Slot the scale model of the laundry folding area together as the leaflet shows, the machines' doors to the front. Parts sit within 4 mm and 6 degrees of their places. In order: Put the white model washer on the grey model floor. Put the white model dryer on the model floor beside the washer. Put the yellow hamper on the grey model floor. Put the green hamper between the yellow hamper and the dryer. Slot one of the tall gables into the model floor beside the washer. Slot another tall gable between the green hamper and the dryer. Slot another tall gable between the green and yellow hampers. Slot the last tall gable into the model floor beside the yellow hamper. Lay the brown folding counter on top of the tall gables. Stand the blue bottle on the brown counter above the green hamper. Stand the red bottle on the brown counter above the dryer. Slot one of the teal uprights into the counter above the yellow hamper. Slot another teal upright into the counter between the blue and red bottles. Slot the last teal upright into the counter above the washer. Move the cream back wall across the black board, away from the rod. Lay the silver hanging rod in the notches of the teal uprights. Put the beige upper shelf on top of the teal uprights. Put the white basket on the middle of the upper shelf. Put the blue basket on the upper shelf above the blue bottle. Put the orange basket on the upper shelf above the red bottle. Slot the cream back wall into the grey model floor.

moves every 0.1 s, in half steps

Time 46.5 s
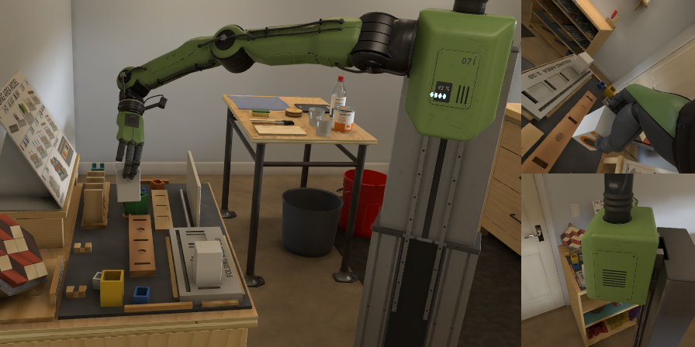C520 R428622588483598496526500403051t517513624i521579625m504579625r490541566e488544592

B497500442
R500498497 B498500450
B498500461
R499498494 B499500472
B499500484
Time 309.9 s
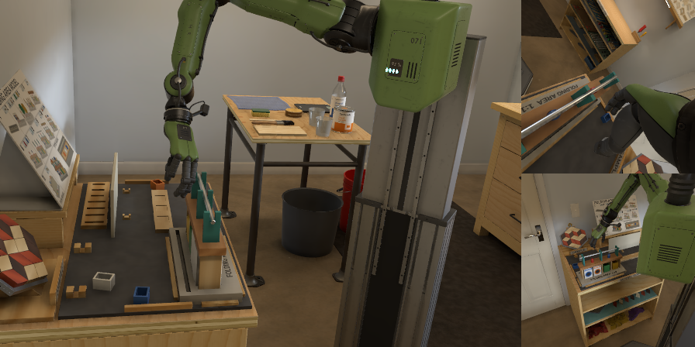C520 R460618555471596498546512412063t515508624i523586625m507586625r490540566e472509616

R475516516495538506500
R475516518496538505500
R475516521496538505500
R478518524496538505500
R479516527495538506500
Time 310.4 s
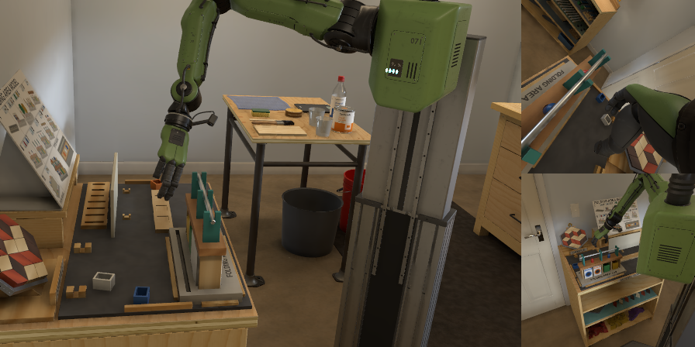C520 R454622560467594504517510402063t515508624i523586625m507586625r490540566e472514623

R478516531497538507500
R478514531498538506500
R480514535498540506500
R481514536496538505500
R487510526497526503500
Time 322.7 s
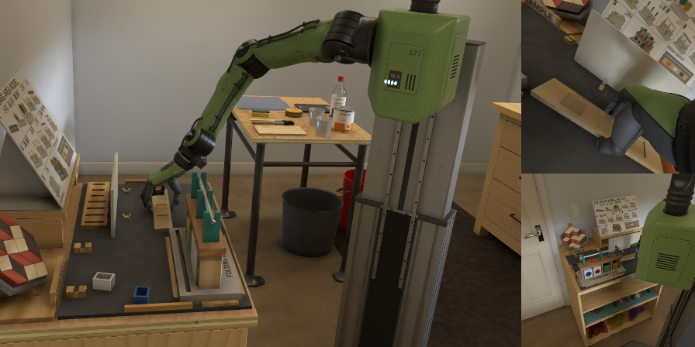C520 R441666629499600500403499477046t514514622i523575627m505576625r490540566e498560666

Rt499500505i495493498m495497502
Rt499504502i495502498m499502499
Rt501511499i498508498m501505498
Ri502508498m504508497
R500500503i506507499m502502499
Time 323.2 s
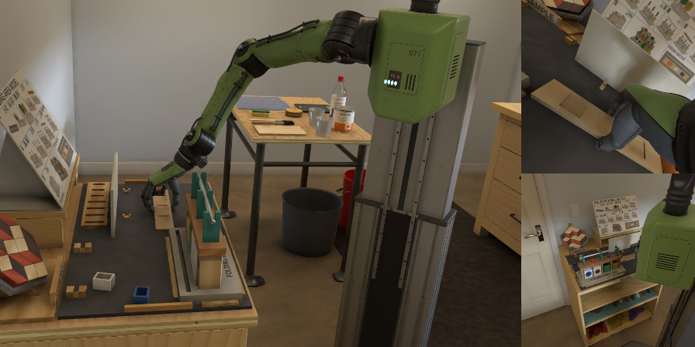C520 R441666629500600500403500477047t515516625i517578624m504578625r490540566e498560666

R497488500t499506499i504501501e502490501
R498472499i501497501m499497501e504474501
R502454501m499494501e498452499
R503444500i500497501e490440497
R503442500m500499500e488438496
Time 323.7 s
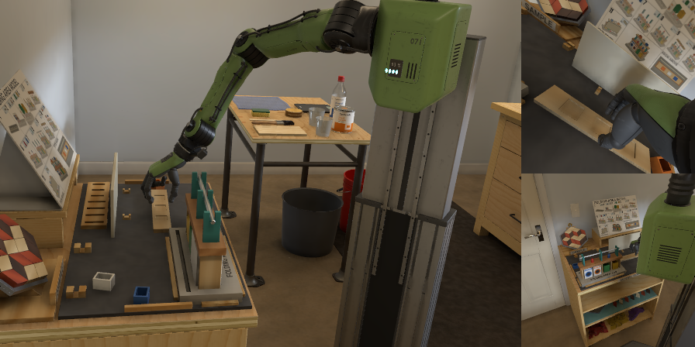C520 R441658630500600500403500477039t514521625i521577625m504574626r490540566e497551665

R502450501m500502500e496448499
R500462500e512470504
R500480500e513488506
hold
hold
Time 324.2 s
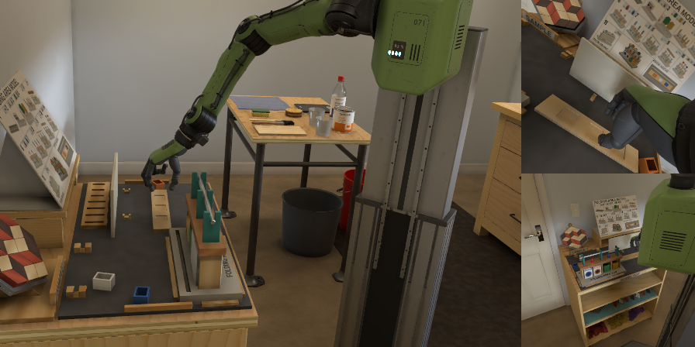C520 R441650630500600500403500477039t514522625i521576626m504576626r490540566e498544666

R498500499
hold
Rt501495500i502500500m503500500
R499498502500502500500t501487500i502509500m503509500
R496496502499504502500t501487500i502510500m502510500
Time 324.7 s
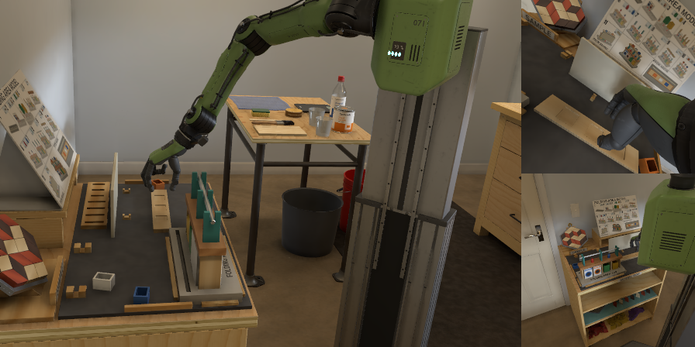C520 R441650630500600500403500477047t514517625i523578626m506578626r490540566e498544666

R494496501
hold
hold
hold
hold
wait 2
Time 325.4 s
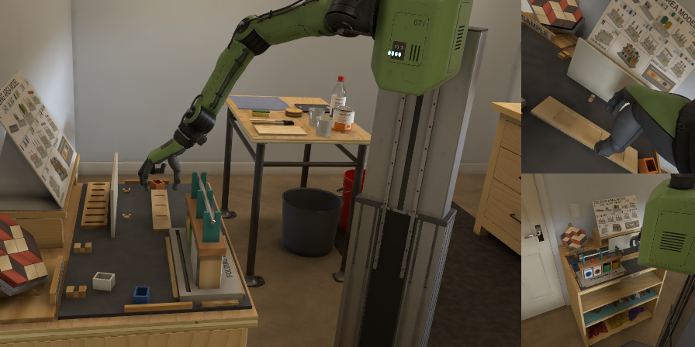C520 R440650630499600500402499479063t515508625i524586626m506586625r490540566e498543665

hold
hold
R501502498
R501514498e500514500
R502530501e498530499
R500546500e504550501
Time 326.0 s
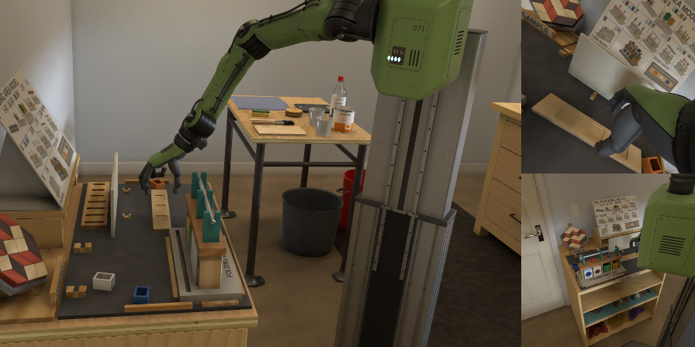C520 R440654630499600500402499479063t515508625i524586626m506586625r490540566e498547666

R498554499e510562503
R498556499e509562502
R500550500e504552501
R500538500e491534498
R500522500e485514496
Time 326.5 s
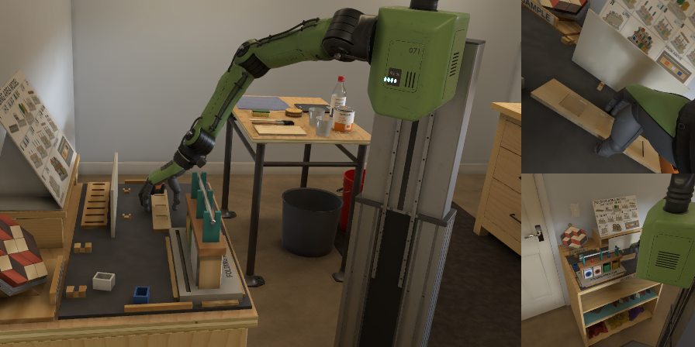C520 R440666630499600499402499479063t515508625i524586626m506586625r490540566e499560666

hold
hold
hold
Rm500501500
Rt501502500i499500500m499500500
Rt502514500i497489500m497487500
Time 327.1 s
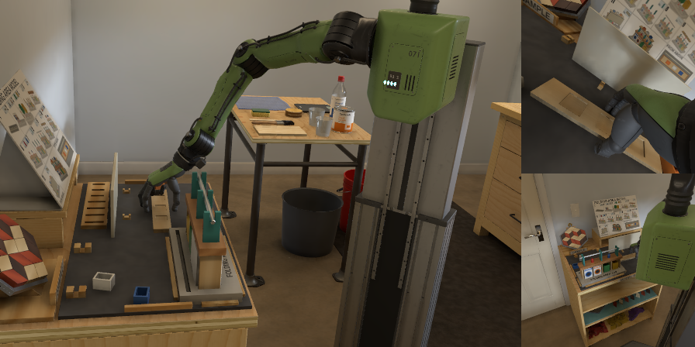C520 R440666630499600500402499479063t515508624i524586626m506586625r490540566e498560665

hold
Rt502510500m498491500
Rt501506499m499495499
R498502499i500496499
Ri500495499
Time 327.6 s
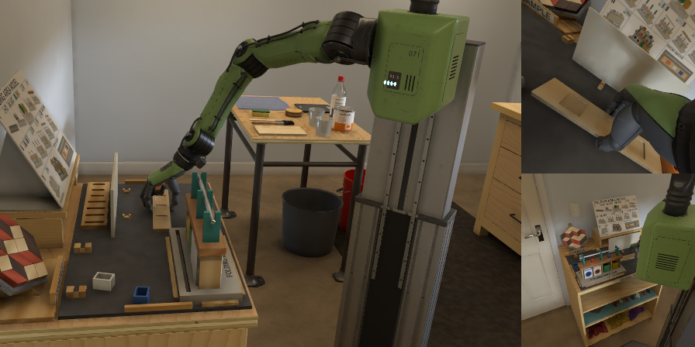C520 R440666630500600500402500479045t516516624i521576626m503575625r490540566e498560665

Ri500495499
Ri500495499m501497500
Rt500506500
hold
Rm500498500
hold
Ri500496500
hold
Ri500496501
hold
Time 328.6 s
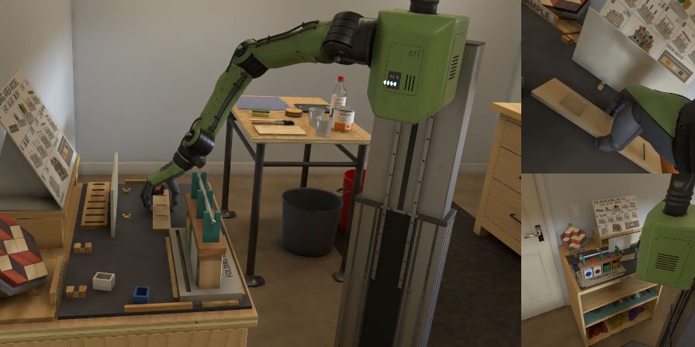C520 R440666630499600500402499479044t516516625i521575626m503575626r490540566e498560665

hold
Ri501497499m500497500
R502498501
R502484501e500482500
R500466500i499501499e502466501
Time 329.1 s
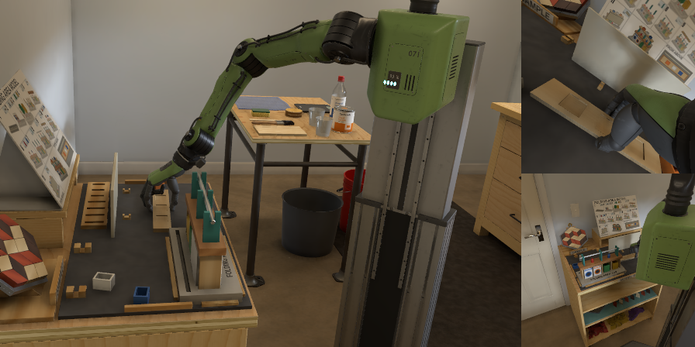C520 R440665630500600500402500479044t516515625i522575626m503575626r490540566e498559665

R503448500i498501499e496448499
R504442501i497500498e490438497
R503444500i498498499e491440495
R502454501i500497500m500496499e502456501
R500470500i502496501e509476505
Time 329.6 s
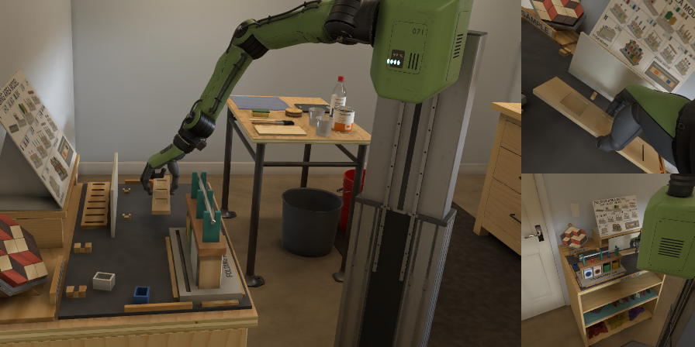C520 R440652630500600500402500479044t516516625i519576624m503575626r490540566e497545665

Re507494503
hold
hold
hold
hold
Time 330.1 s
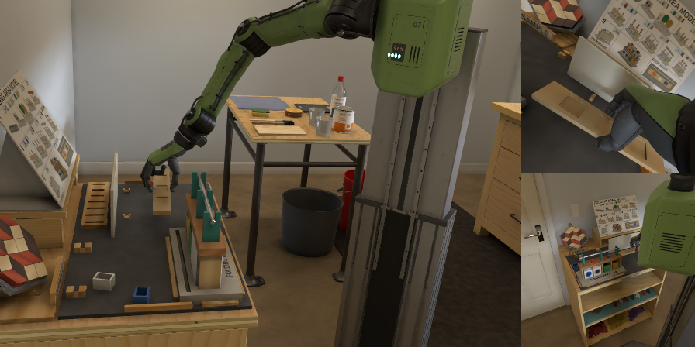C520 R440651630499600500402499479044t516516625i521575625m503575626r490540566e498545665

B503500498
B514500490
B528499478
R498500496 B539499470
R497502495 B539499471
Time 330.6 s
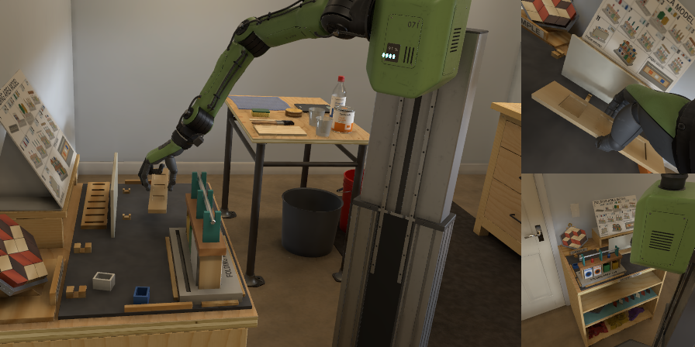C520 R438650631499600499401499483044t516516625i521575625m503575626r490540566e497545663

B528500480
R502498501
hold
hold
hold
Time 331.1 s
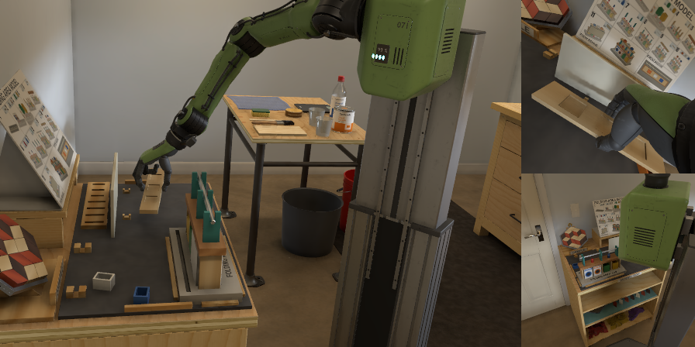C520 R435651631499600499401499487044t516516625i521575625m503575626r490540566e495544660

hold
hold
hold
hold
hold
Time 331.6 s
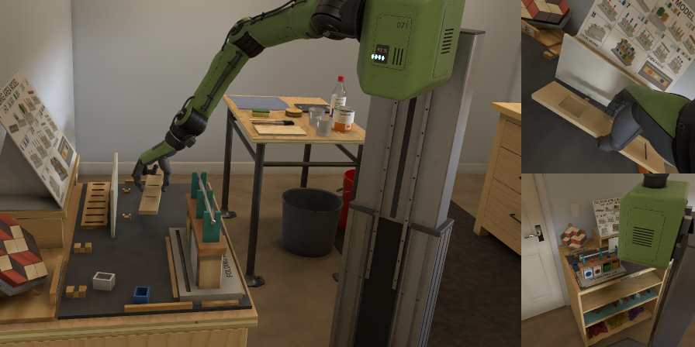C520 R434651630499600500401499487044t516516625i521575625m503575626r490540566e495545660

hold
hold
R500496497
R500492500e500492500
R502490501e500494500
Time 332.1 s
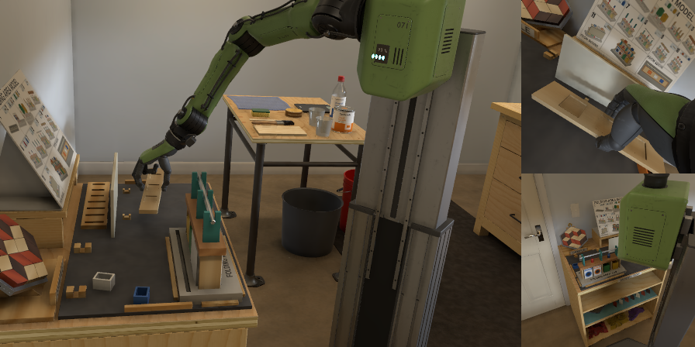C520 R434650630500600500401500487044t516516625i521575625m503575626r490540566e495544660

Re502498501
hold
hold
R497478500508502499500
R497456500518504499500
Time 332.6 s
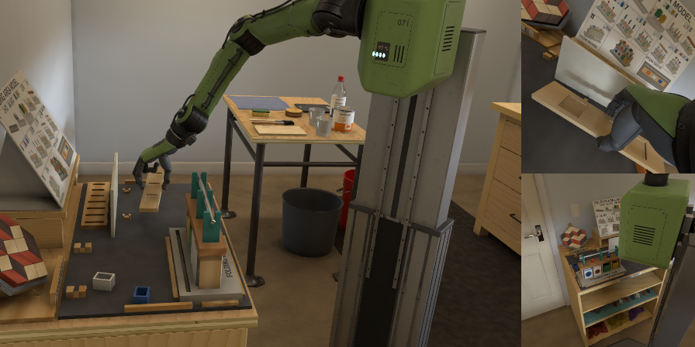C520 R434648630500600501401500488044t516516625i521575625m503575626r490540566e493541660

R499448494526508506500
R505452491529512515500
R508452491529514521500e451456453
R509450495528512525500e458466456
R510446498526510528500e476480473
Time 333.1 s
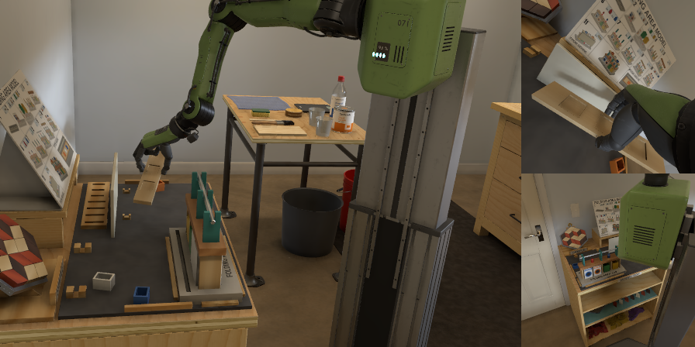C520 R434635629487596525401488496044t516516625i521575625m503575626r490540566e480527649

R508442499523512529500
R508434496523512529500
R510430488523510526500
R521440461513506516500
R535454431500500503500
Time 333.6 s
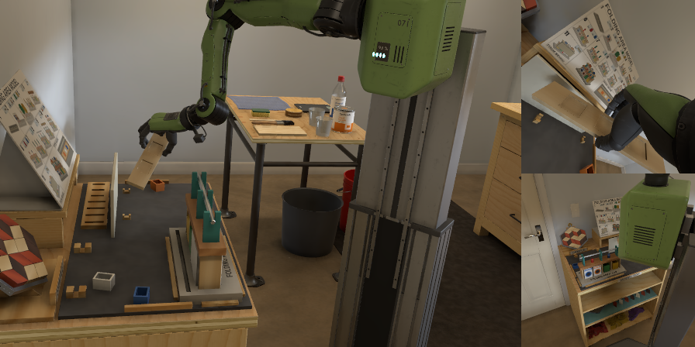C520 R436619626469585543406466500044t517516625i521575625m503575626r490540566e479527649

R545468413492494494500
R548478408486490489500
R550482409483488486500
R550484409481488485500
R551484408481486485500
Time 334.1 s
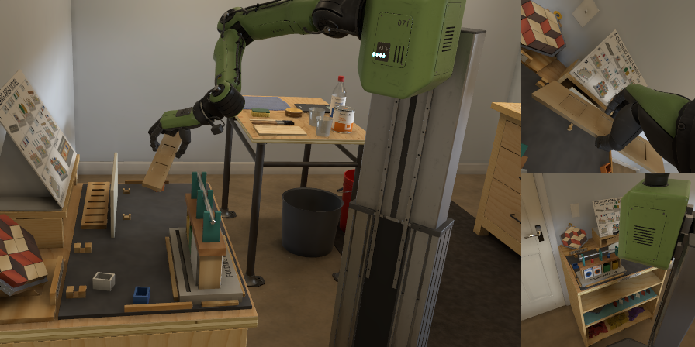C520 R449613603475592531403475496044t517516625i521575625m503575626r490540566e488540655

R551484408480486487500
R553482409480486487500
R553484409480486487500
R554484410480484487500
R554484410480484487500
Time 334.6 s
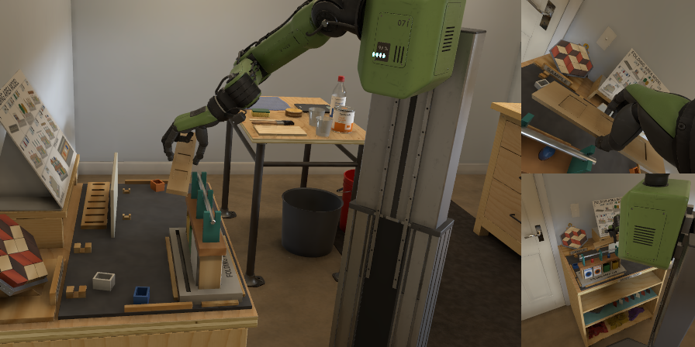C520 R463610579484598512402486487044t517516625i521575625m503575626r490540566e501566651

R556484411480484487500
R556488411480484487500
R551506418481484485500
R542526429484486485500
R527534457492492488500
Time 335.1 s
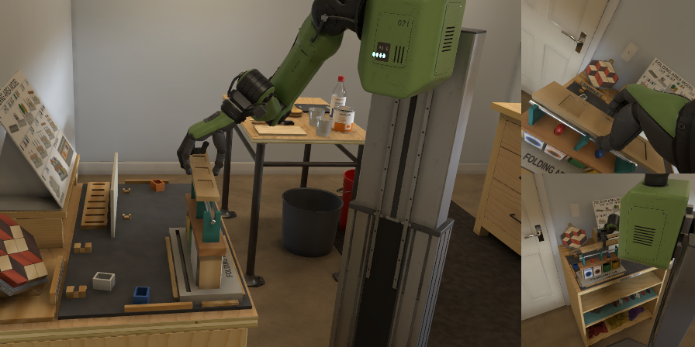C520 R476610557496600495403495475044t517516625i521575625m503575626r490540566e516588635

R513532484496496492500
R501520498
hold
R500500500
hold
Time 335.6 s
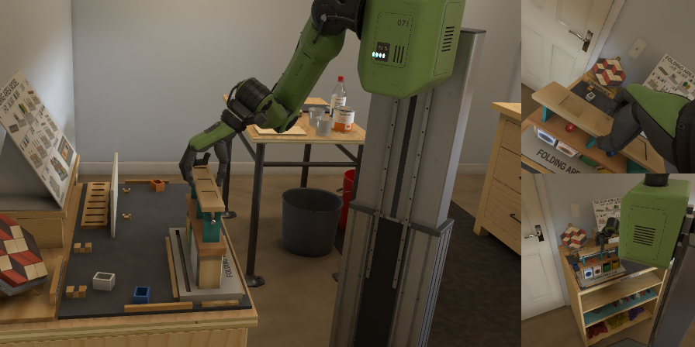C520 R477614555500600494403498474044t516516625i521575625m503575626r490540566e520590633

R503500500
R502508501e500508500
R500518500e501518498
R500522500e500524497
Re500516497
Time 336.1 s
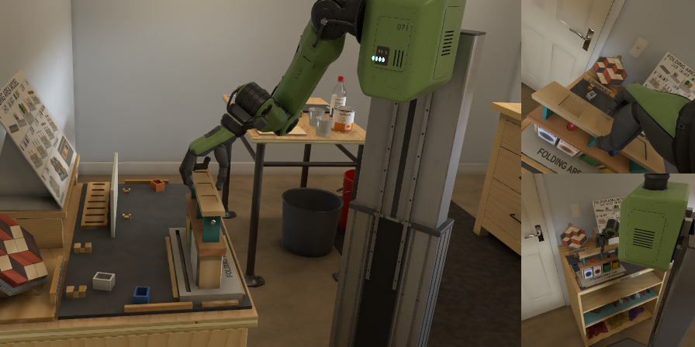C520 R478617555500600494403498474044t517516625i521575625m503575626r490540566e520593633

R500504500
R500500500
hold
hold
Rt500505499i500499500m500497499
Rt500502500i500499500m500499500
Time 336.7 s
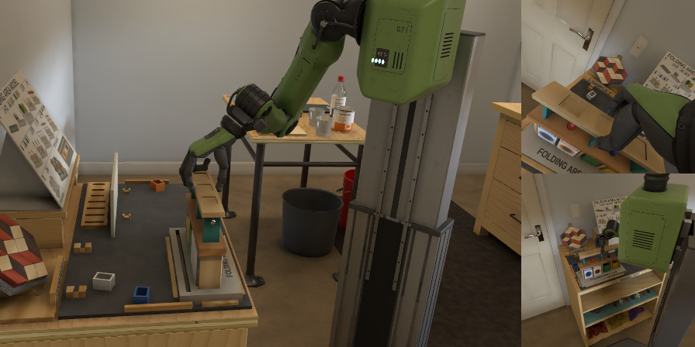C520 R478618555500600494403498474045t516515625i521576626m503575626r490540566e520593633

Rt500499500i500501500m500501500
Rt500498500i500502500m500502500
Rt500497500i500503500m500503500
Rt500496500i500504500m500504500
Rt500495500i501507500m501509500
Rt499496500i502506500m502507499
Rt499498500m503504499
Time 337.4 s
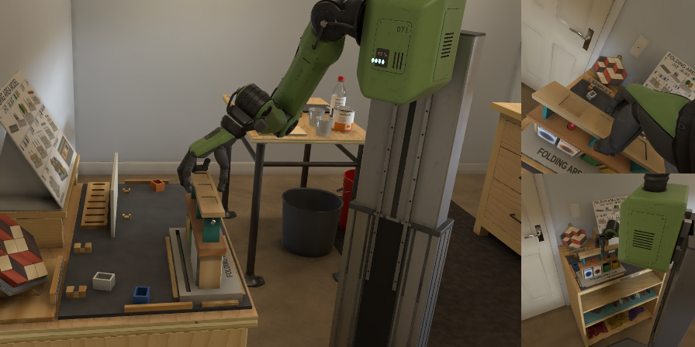C520 R478618555500600494403498474058t516510625i522582626m503583626r490540566e520593633

hold
Ri501500500
Rm501500500
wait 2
R501490498
R503480500500500503500
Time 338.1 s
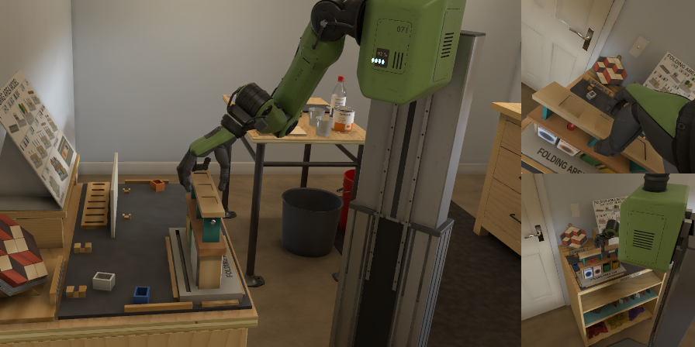C520 R478617555500600494403498474061t515508625i524584626m506585625r490540566e520593633

R501478498
R500484500
hold
hold
hold
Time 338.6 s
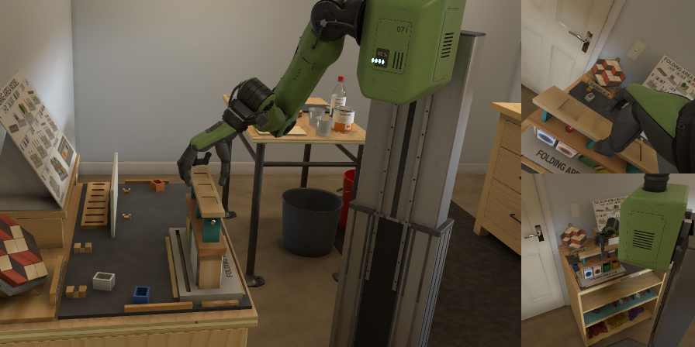C520 R478614555498600494403497474061t515508625i524584626m506585625r490540566e519593632

R487490500498494509500t500503500i500495500m500495500
R473482502495488516500
R465476502494482523500t500503500i500495500m500495500
R460472501493476525500t499503500i500496500m500496500
R458468497493472525500t499504500
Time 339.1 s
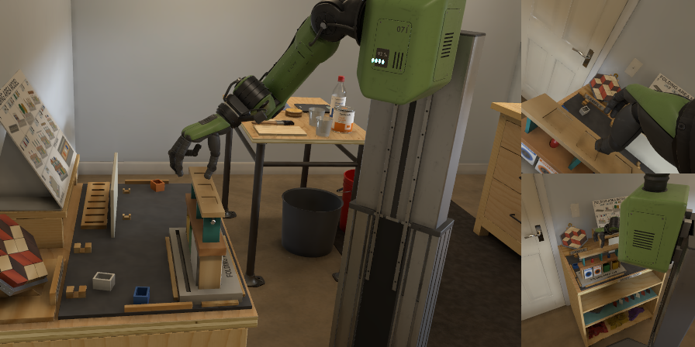C520 R470608555483598488410480461050t515512625i524578626m506578625r490540566e511584642

R458468495494472523500i500499500
R458468489497470523500t500500499i500499500
R456466485499468520500t501505499i500497499m500497499r500500499
R455464482501466518500t500502500i500500499m500501500r500500501
R455464479503466515500i500501500m500501500
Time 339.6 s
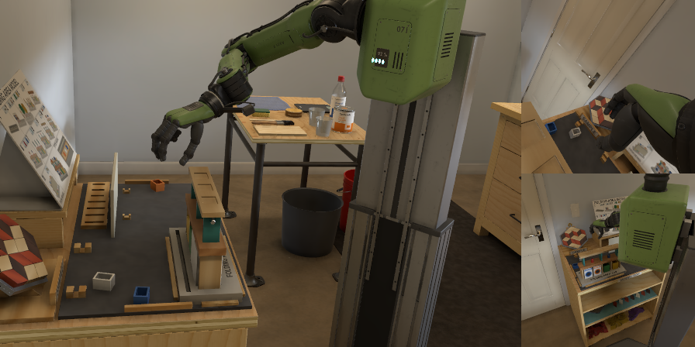C520 R458600551470593480430464438044t515517624i524576625m506577625r490540566e491557651

R454464474506466515500
R454464468508466512500
R455462466510466510500
R452462464512466510500
R452462464517466508500
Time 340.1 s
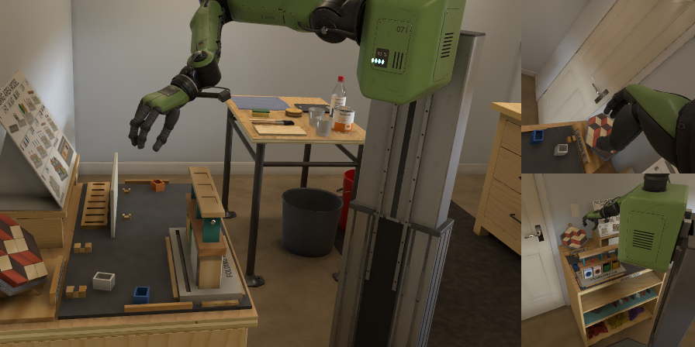C520 R446590543467592478456465418046t515516625i524577625m506577625r490540566e473522641

R453462462518468507500
R456460459521470506500
R455458456522470505500
R458458453525472504500
R461458453525474504500
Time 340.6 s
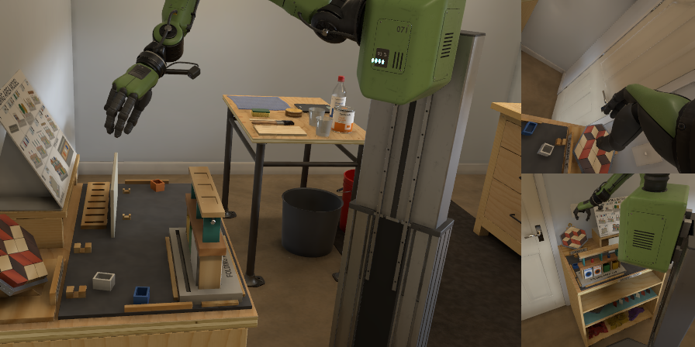C520 R434580533468594488481482404046t515516625i524577625m506577625r490540567e469492617

R465464451527476504500
R466470452527478504500
R477488461522486505500
R489506478513494503500
R498510493
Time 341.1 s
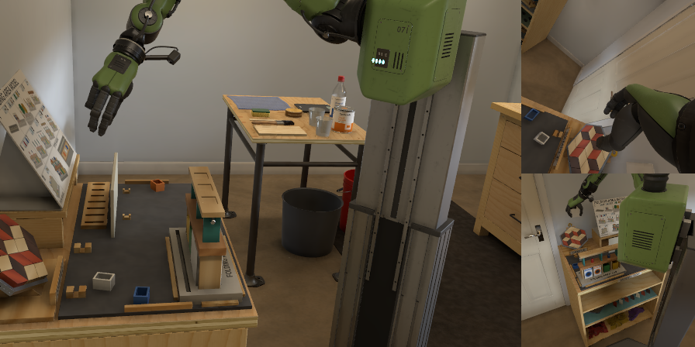C520 R429577524466594502494500400046t515516625i524577625m506577625r490540567e472480593

R499504502502500501500
hold
hold
hold
hold
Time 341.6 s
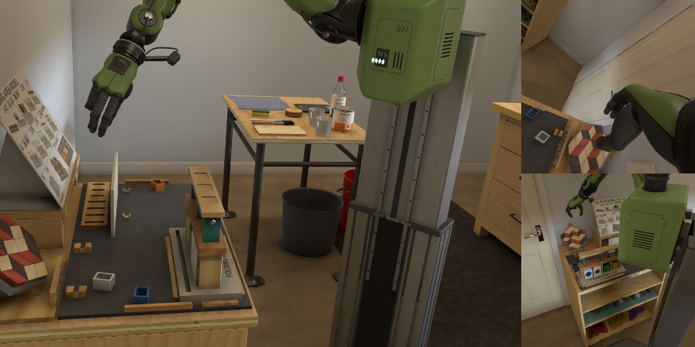C520 R428577525466594502494500400046t515516625i524577625m506577625r490540567e472480592

hold
R500506500e500508500
R500514500e500518500
R501524498e500526500
R500532497e500532500
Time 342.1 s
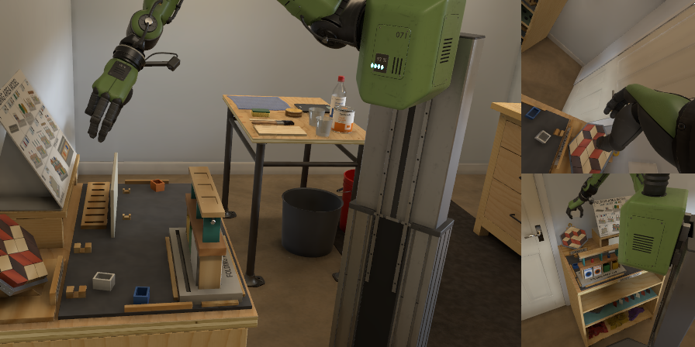C520 R428580525466594502494500400046t515516625i524577625m506577625r490540567e472483592

R500540500e500540500
R500546500e500544497
R500552500e499548494
R501558498e499550492
R500554497e499548494
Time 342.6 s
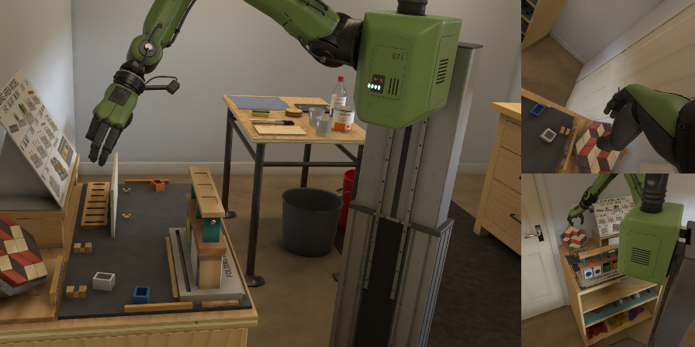C520 R428593525465594503493501400046t515516625i524577625m506577625r490540567e472494591

R500550497e500548497
R500546500e499546502
R500550500e500548500
R500550500e500548500
R498548499e500548500
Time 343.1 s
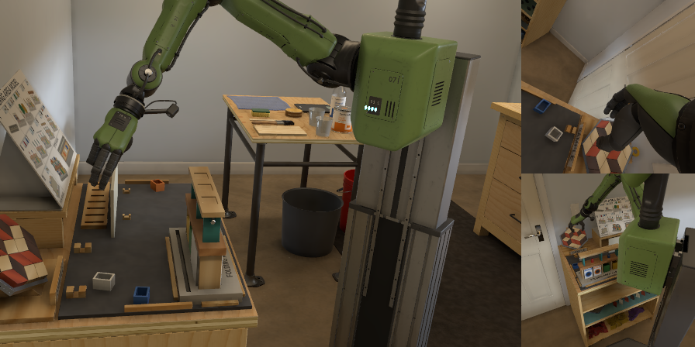C520 R428605525465594503493501400046t515516625i524577625m506577625r490540567e472507591

R500548497e500546500
R501548498e500546500
R501550498e500548500
R500548500e500548500
R498550499e500548500
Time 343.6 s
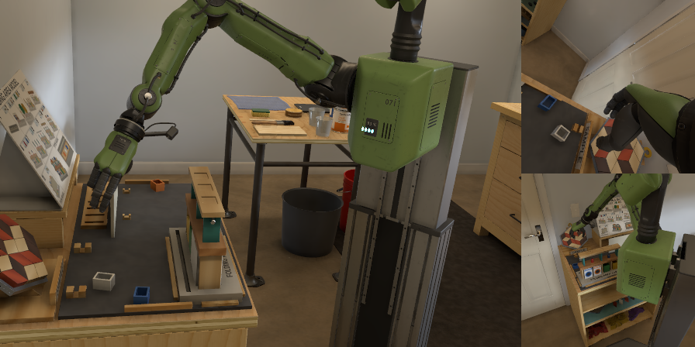C520 R428618525465594503493501400046t515516625i524577625m506577625r490540567e472519591

R498550499e500548500
R500550500e498548499
R501548498e500546500
R501546498e500546500
R500546497e500546500
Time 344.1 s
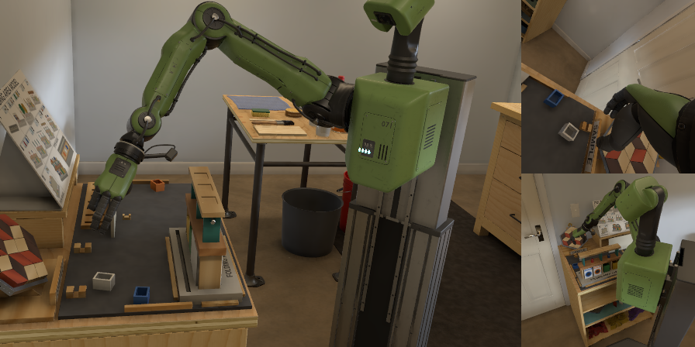C520 R428629525465594503493501400046t515516625i524577625m506577625r490540567e472532591

R498548499e500548500
R500550500e498548499
R500550500e500548500
R500550500e500548500
R498548499e500548500
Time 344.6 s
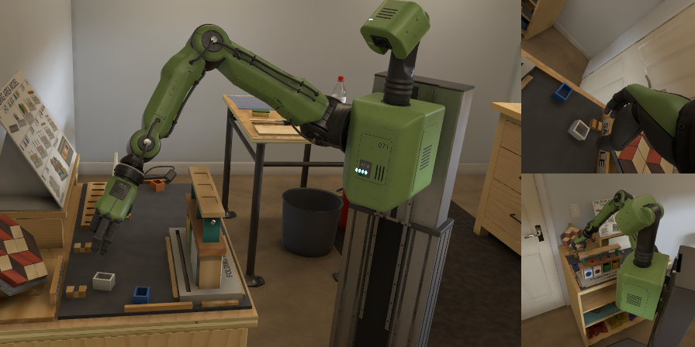C520 R428643525465594503493501400046t515516625i524577625m506577625r490540567e472545591

R501548498e500546500
R501548498e500546500
R501544498e502546501
R498538499e501544506
R498528499e501536506
